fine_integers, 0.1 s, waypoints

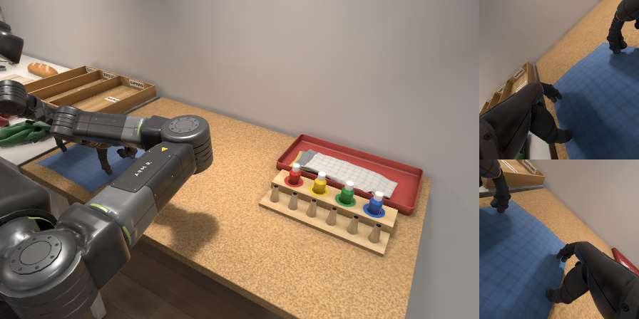R 464 141 825, 10 0 -99, 99 7 10, 69, tips 15 5 124, 24 88 125, 6 88 125, -10 40 66, -21 39 60. L 463 340 826, 10 -1 -99, -99 8 -10, 69, tips 15 -5 124, 24 -88 125, 6 -89 125, -10 -40 66, -22 -39 60. Base. Camera -25 -560 1380, 71 43 -56, 54 -84 3
46361,14148,82534,20911,22430,1146,6854,1474,483,12406,2372,8831,12505,642,8842,12507,-964,4008,6634,-2092,3928,5963,46316,33993,82640,-20863,22533,-1225,6855,1473,-510,12415,2408,-8837,12519,617,-8894,12527,-979,-3999,6631,-2158,-3936,5958,0,0,0

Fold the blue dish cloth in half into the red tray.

46444,14098,81712,20914,22440,1191,6871,1478,474,12405,2370,8851,12504,638,8861,12509,-969,4015,6563,-2068,3930,5978,46329,34020,81797,-20867,22528,-1237,6871,1478,-502,12414,2406,-8856,12518,613,-8912,12529,-981,-4000,6633,-2142,-3936,5969,-30,80,3
